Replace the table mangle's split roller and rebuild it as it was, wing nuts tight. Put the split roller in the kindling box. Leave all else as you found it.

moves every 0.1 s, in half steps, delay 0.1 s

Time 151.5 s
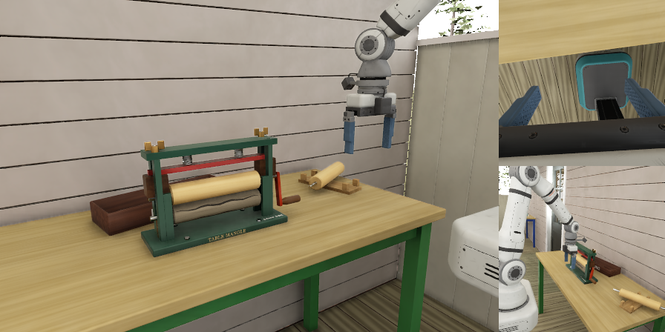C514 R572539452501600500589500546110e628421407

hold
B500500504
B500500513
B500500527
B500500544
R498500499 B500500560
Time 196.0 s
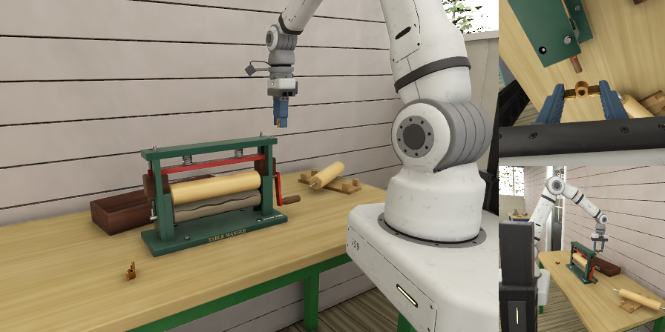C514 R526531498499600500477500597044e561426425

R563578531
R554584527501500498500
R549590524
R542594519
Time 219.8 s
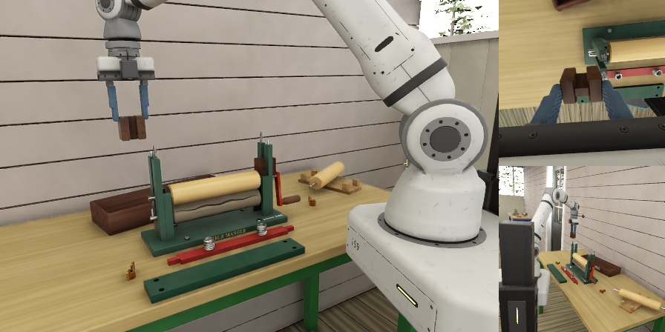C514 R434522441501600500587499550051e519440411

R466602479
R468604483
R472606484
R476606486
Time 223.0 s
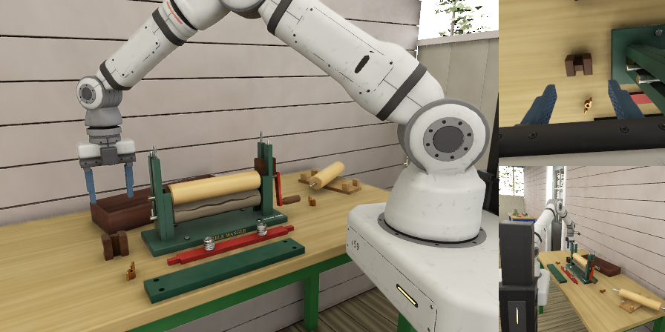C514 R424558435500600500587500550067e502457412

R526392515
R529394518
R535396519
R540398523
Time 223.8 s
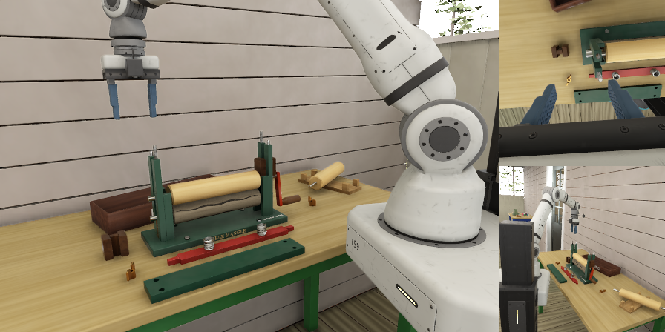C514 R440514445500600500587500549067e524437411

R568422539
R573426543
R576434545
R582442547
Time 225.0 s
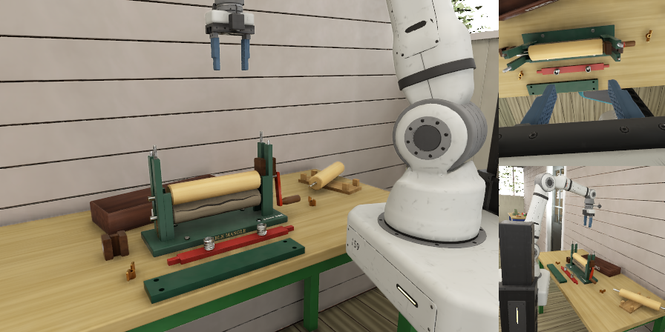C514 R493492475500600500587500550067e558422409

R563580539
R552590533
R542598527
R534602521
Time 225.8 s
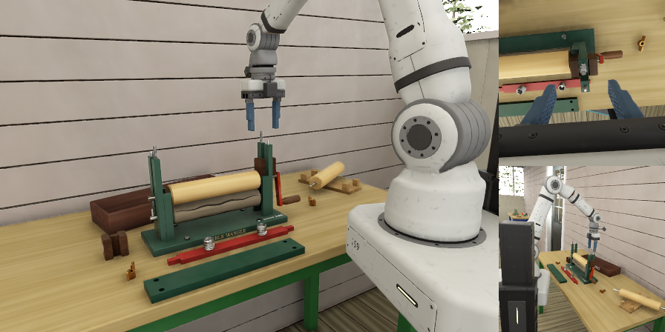C514 R512533486500600500587500550067e558425419

R502572501
R500546500
R500520500
hold
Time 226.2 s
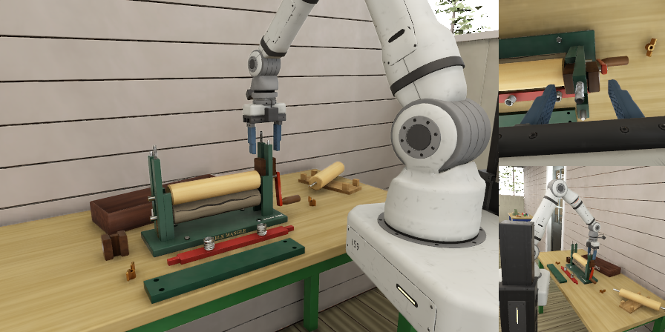C514 R512546486500600500587500550067e553429426

R500500500
hold
R500502500
R500510500
R500520500
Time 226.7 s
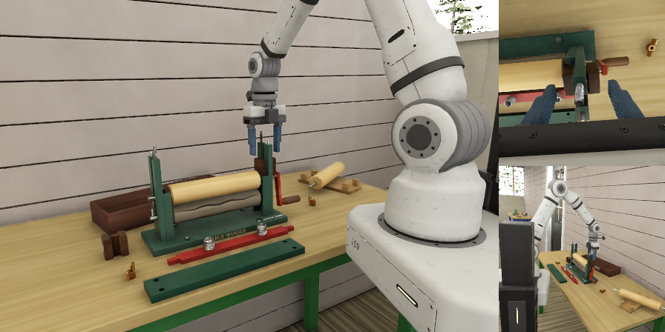C514 R512547486500600500587500550067e553429426

R500524500
R500524500
R500514500
hold
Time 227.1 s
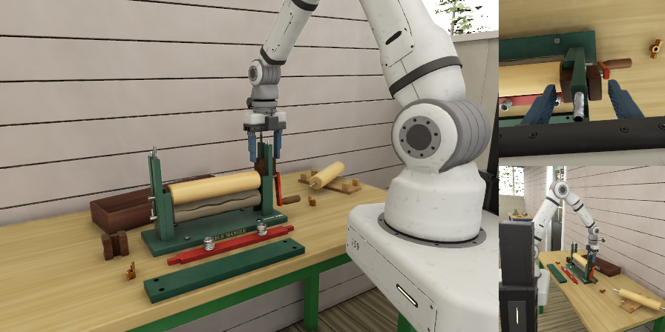C514 R512552486500600500587500550067e551431429

hold
R500500500500500500474
R500500500
hold
hold
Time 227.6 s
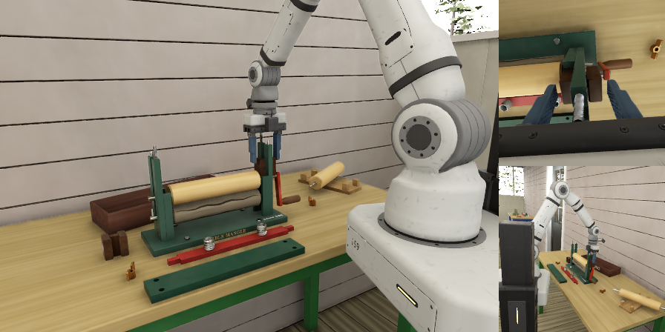C514 R512552486500600500587500550056e551431429

hold
hold
hold
hold
R500486500
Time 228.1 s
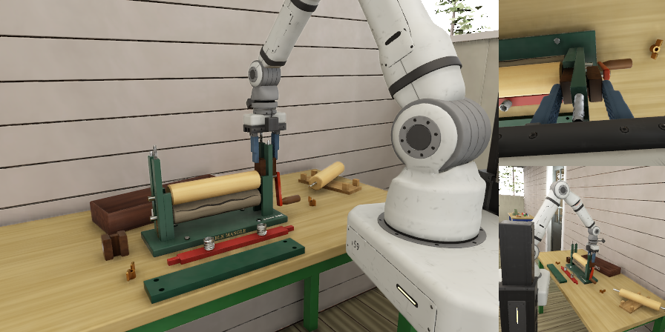C514 R512552486500600500587500550051e551431429

R500468500
R500448500
R500436500
R501430498
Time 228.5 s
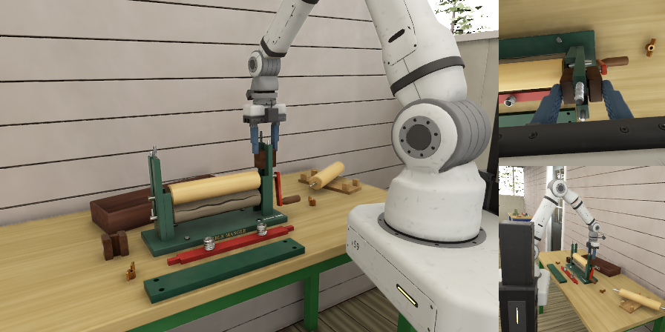C514 R512542486500600500587500550051e554428424

R501428498
R500428500
R500428500
R504422498
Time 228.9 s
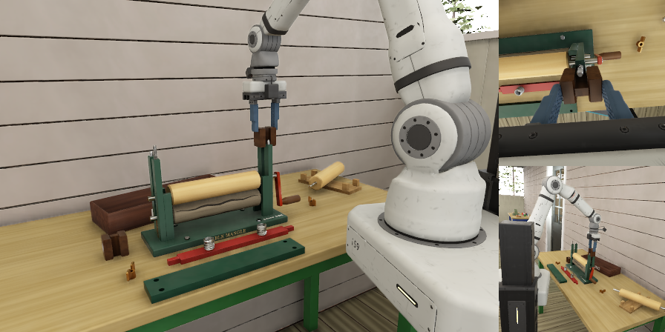C514 R512529486500600500587500550051e558425419

R510420500
R524440497
R538472497
R551520496
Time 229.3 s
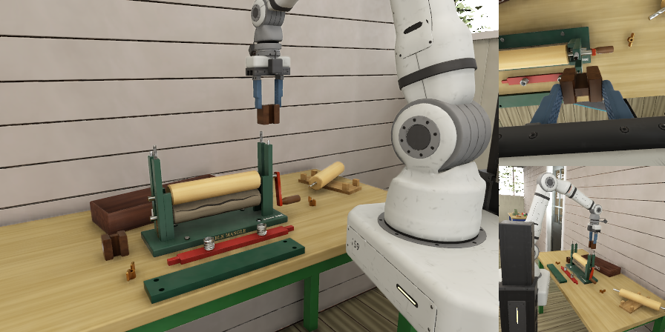C514 R516515486500600500587500550051e563422413

R557560495
R554584496
R551594496
R547598496
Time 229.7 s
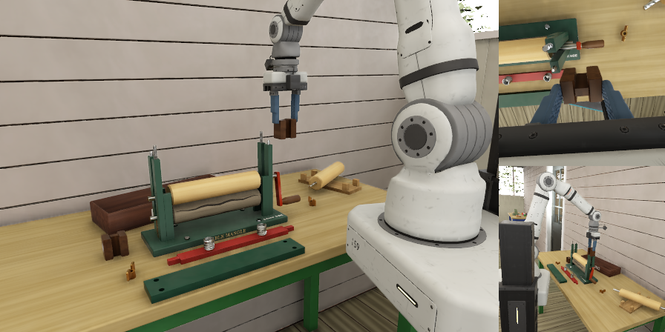C514 R528531485500600500587500550051e565422415

R544598496
R541600497
R538602497
R536602498
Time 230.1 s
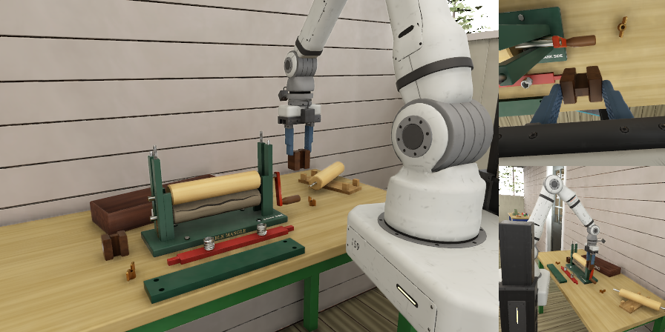C514 R536550484500600499587500550051e564425422

R533602498
R528602498
R523598499
R516582499
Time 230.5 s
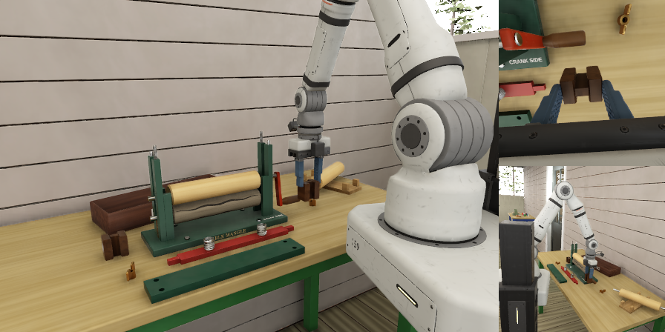C514 R543572483500600499587500550051e560432436

R507562500
R503540499
R500524500
R500510500
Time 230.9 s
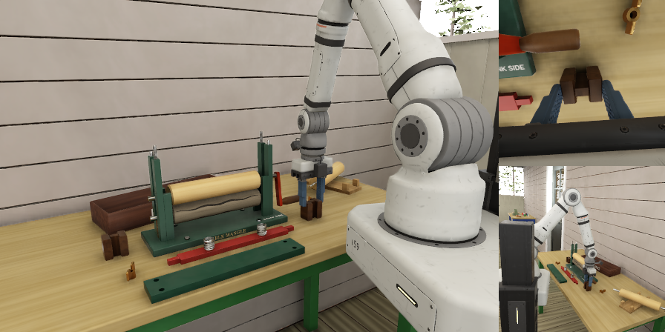C514 R545584483500600500587500550051e558439447

hold
hold
R500506500501500498516
hold
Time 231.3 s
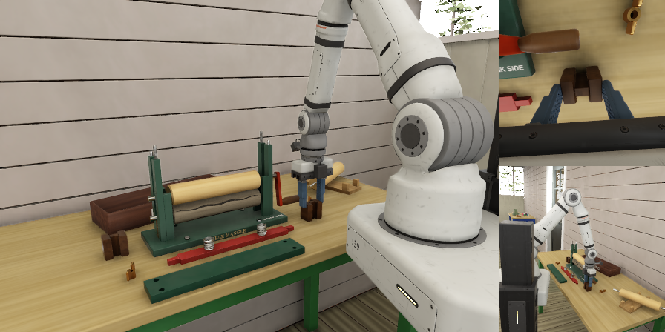C514 R545584483500600500587500550051e557440448

hold
hold
hold
hold
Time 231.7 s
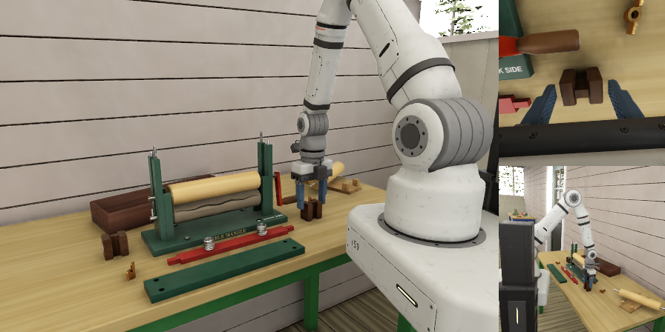C514 R545585483501600500587499550067e557440449

hold
hold
R500484500500502500500
R500466500500506500500
R498444499500518500500
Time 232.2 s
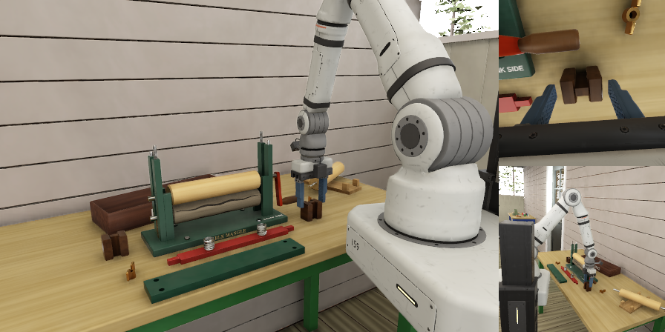C514 R545583483501600500587499549067e557440448

R497426498499528502500
R496414499499534502500
R494410498500536500500
R489410498500538500500
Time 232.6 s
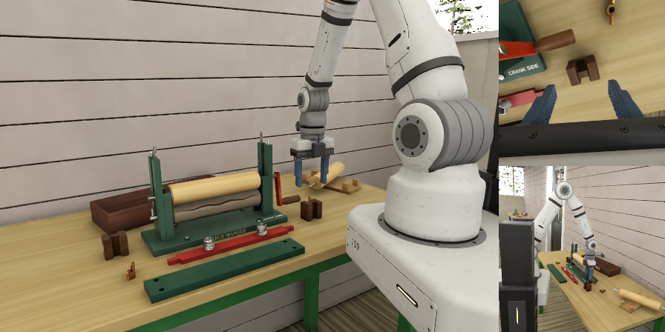C514 R544567483500600500596500530067e561431436

R486410495500538500500
R480412494500536500500
R473414494500536500500
R464418492499536502500
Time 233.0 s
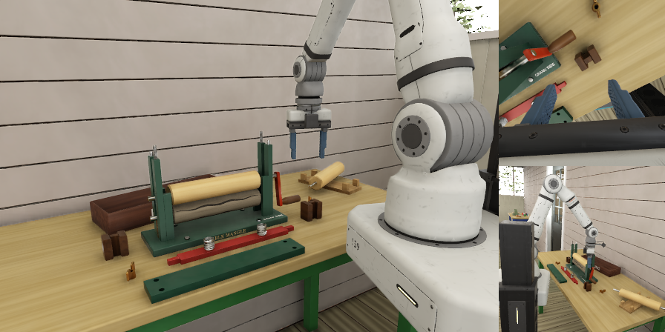C514 R540548482500600500600500502067e565424421

R455424491499538502500
R441438486498538499500
R428452485498536499500
R419476483499536502500
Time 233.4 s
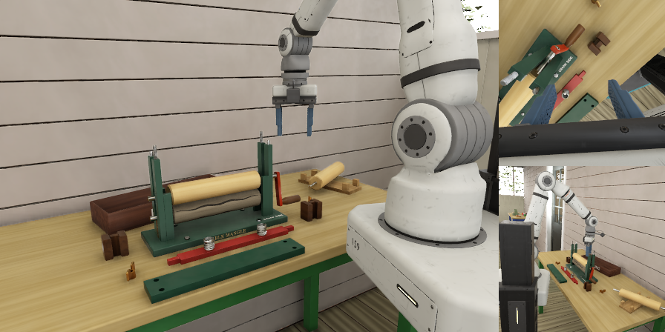C514 R527531479501600500596499471067e566422411

R415496483499538502500
R413516482500538500500
R415532483500536500500
R422542483499536502500
